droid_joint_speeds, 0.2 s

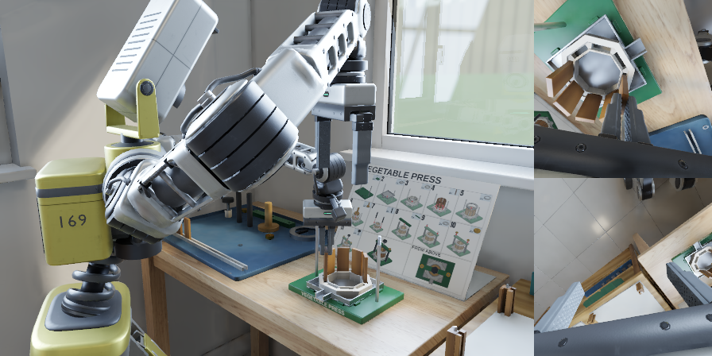R joints 147 62 -108 104 -55 115 -134, 330 -301 404, 0 0 -100, 0 100 0, 110. L joints 93 14 -98 85 -91 90 -40, 467 41 127, 5 13 -99, -94 35 0, 7. Torso joints 348. Base. Camera 42 -881 535, 28 93 -22, 96 -29 -2

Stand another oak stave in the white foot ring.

[0.00, 0.00, 0.00, 0.00, 0.00, 0.00, 0.00, 0.00, -0.03, -0.01, -0.02, -0.01, -0.02, -0.03, 0.00, 1.00, 0.000, 0.000, 0.000, 0.00]
